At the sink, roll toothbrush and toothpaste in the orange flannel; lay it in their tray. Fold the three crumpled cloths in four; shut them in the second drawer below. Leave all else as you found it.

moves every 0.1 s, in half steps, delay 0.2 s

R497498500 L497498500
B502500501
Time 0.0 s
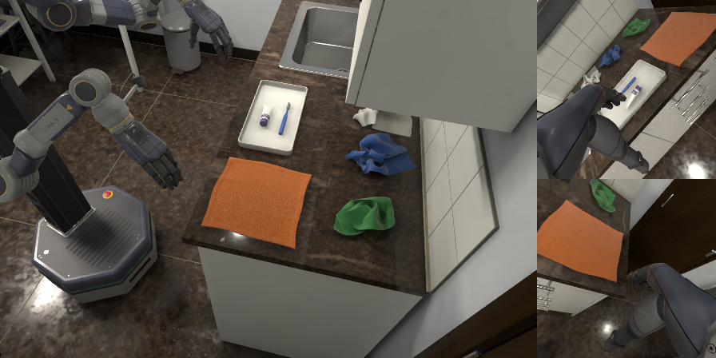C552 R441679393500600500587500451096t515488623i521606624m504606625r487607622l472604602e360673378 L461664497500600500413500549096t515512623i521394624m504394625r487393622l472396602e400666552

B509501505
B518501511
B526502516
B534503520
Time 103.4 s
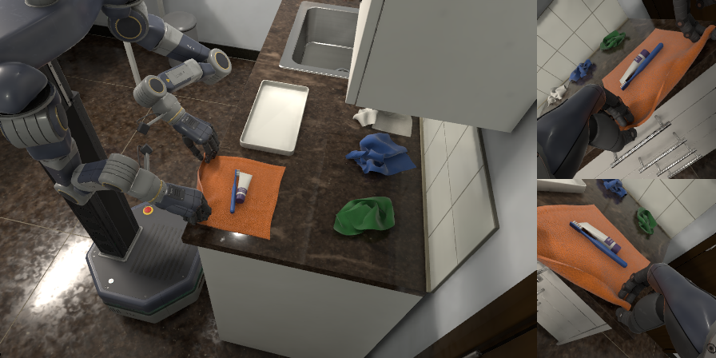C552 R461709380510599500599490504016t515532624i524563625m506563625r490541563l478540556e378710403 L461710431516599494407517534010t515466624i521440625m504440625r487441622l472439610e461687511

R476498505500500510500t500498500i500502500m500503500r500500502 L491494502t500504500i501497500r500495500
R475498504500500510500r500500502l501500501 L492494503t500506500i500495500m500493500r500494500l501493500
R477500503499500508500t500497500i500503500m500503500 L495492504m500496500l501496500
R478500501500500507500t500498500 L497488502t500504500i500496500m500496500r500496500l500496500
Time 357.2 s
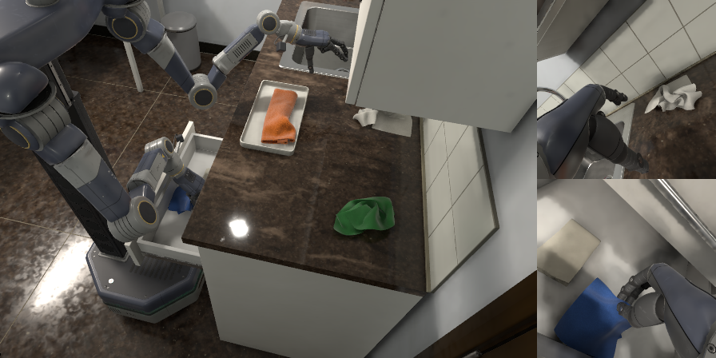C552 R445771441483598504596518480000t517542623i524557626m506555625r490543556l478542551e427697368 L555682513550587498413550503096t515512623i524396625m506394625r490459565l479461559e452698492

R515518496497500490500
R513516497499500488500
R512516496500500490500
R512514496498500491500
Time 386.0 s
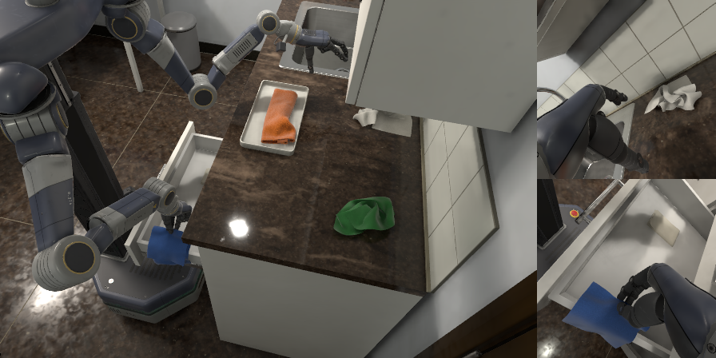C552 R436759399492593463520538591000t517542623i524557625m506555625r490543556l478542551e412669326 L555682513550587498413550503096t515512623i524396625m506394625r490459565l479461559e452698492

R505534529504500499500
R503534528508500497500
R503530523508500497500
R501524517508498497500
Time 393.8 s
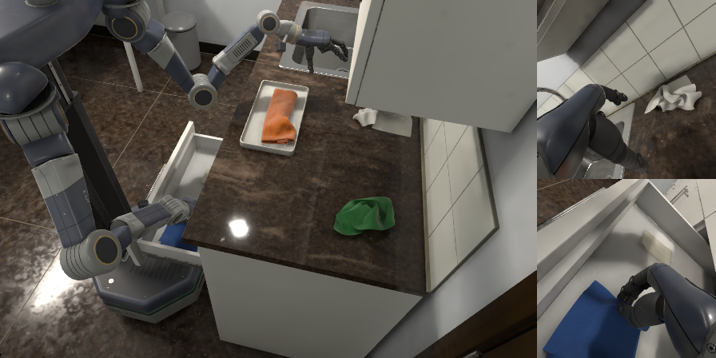C552 R440780420498600494520506598000t517542623i524557626m506555625r490543556l478542551e415683338 L555682513550587498413550503096t515512623i524396625m506394625r490459565l479461559e452698492

hold
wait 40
R498498497503500500500
R497498492504500499500
R496500488504500499500
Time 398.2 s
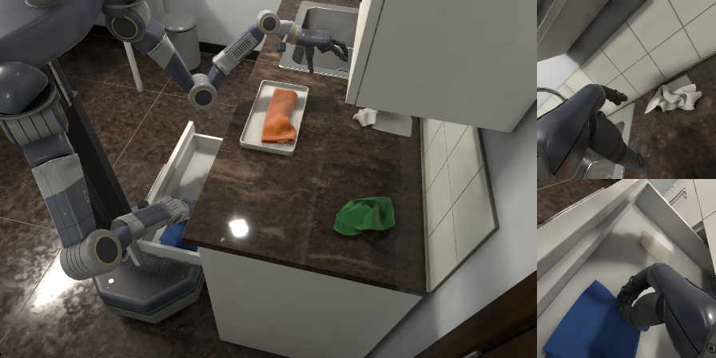C552 R440781420499600495520505598000t517542623i524557626m506555625r490543556l478542551e416683338 L555682513550587498413550503096t515512623i524396625m506394625r490459565l479461559e452698492

R496500485507500500500e514480492
R495500484509500498500e506484491
R497498482508500497500e493490488
R495500484506500498500e467506487
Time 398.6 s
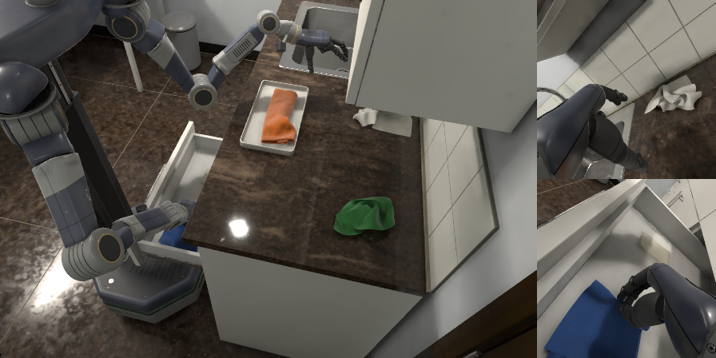C552 R440781418499600499520501598000t517542623i524557626m506555625r490543556l478542551e418680336 L555682513550587498413550503096t515512623i524396625m506394625r490459565l479461559e452698492

R497498487507500500500e445520487
R498498491507500500500e446522491
R497498492504500499500
R498500497502500499500
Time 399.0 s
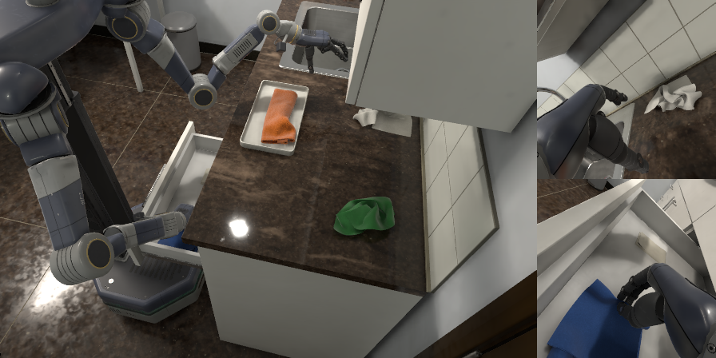C552 R440781414500600505521495598000t517542623i524557626m506555625r490543556l478542551e412680333 L555682513550587498413550503096t515512623i524396625m506394625r490459565l479461559e452698492

hold
hold
hold
hold
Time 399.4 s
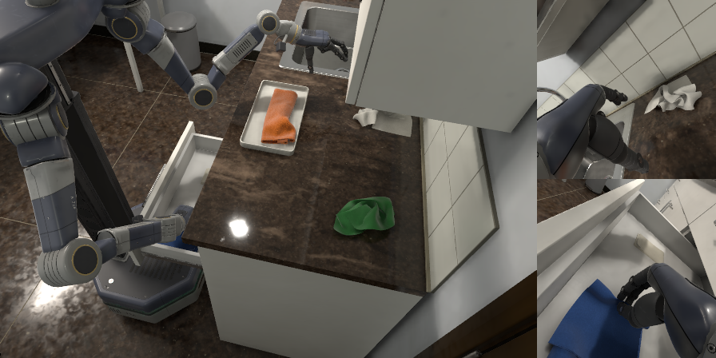C552 R439781414501600507521493598000t517542623i524557625m506555625r490543556l478542551e407682332 L555682513550587498413550503096t515512623i524396625m506394625r490459565l479461559e452698492

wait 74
R498498501t500511496i499493497m499495497r500499502l500499501
R500498503497500500500t499500499i500499499m500501499r500498506l501499504
R498498504t498492501i500503500m500505500l500499505
R498496504496500501500t498487501i500508500m500510501r500499508l500499504
R499496506496500501500t498489501i500506500m500506501e529488505
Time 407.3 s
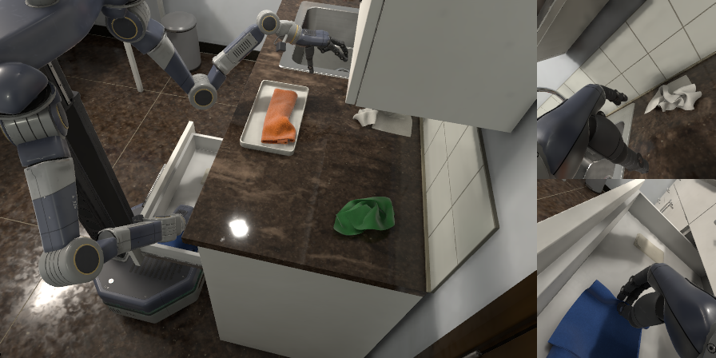C552 R440780414501600506521494598000t517542623i524557625m506555624r490541558l478541553e409681332 L555682513550587498413550503096t515512623i524396625m506394625r490459565l479461559e452698492

R500494507496500501500t499491501i500507500m500507501l500500502e525490506
R498492507494500502500e532486506 L497498500
R499488508494500502500t500495500i500505500m500505500l501500502
R500484510493500500500e515492503
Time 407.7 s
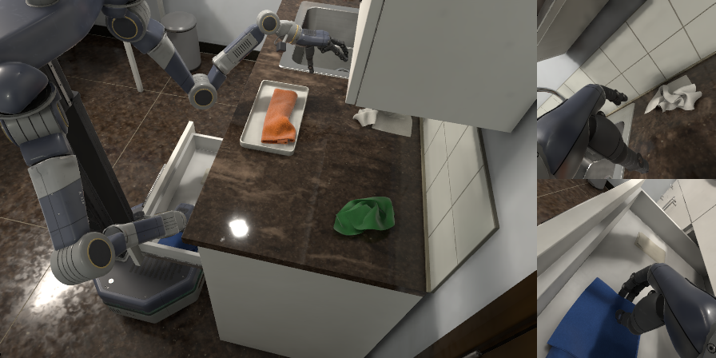C552 R440780415501600503521497598018t515530624i524563625m506563625r490540565l478540557e415678333 L556682513550587498413550503096t515512623i524396625m506394625r490459565l479461559e452698492

R499480508491500502500t501496500i500505500m500504500e497500500
R498476504491502502500l500499501e482508496
R498472501491502502500t500498500e475510494
R498466501491502502500
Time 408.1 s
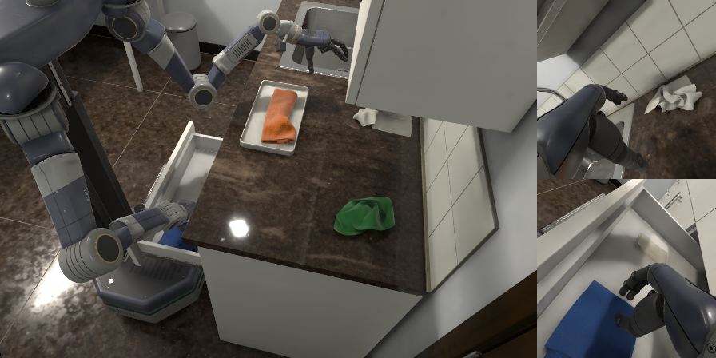C552 R440777416499600497520503598029t515524624i524569625m506569625r490540566l479540559e418677334 L556682513550587498413550503096t515512623i524396625m506394625r490459565l479461559e452698492

R496456501491504502500
R493446498490508503500
R492440496490510503500
R492434496490510503500
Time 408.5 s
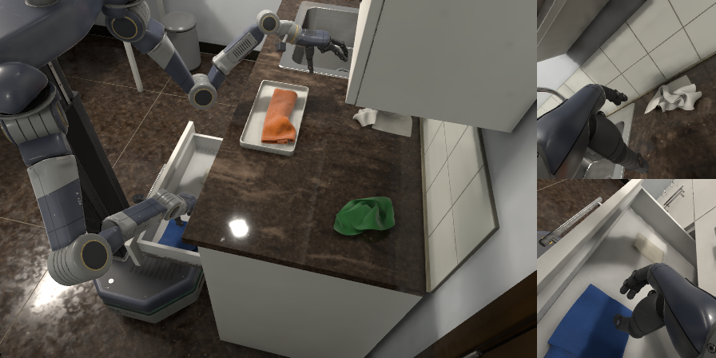C552 R440769416498600490522510597034t515523624i524572625m506571626r490540566l478539559e412678332 L555682513550587498413550503096t515512623i524396625m506394625r490459565l479461559e452698492

R492432496492510503500
R494430495492512503500
R494430495494512502500
R494432495496512501500
